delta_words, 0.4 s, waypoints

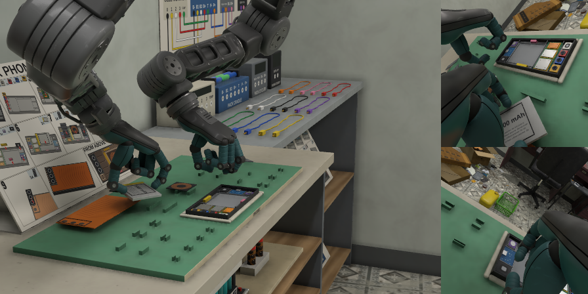R -8 372 1284, 2 100 5, 92 0 -40, 8, tips 18 30 106, 18 64 108, 6 43 73, -10 41 65. L -150 376 1195, -2 100 -3, -83 -3 -56, 33, tips 15 -14 111, 16 -79 112, 6 -45 64, -10 -42 58. Base. Camera 419, 0 24 97, 100 1 0

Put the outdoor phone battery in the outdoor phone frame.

R right 1 away 7 ccw 2 open 5t499495500i499505500m500500500r500500500 L right 3 away 1 ccw 2 close 16t500497500i500503499m500500501r500501500 B500500500
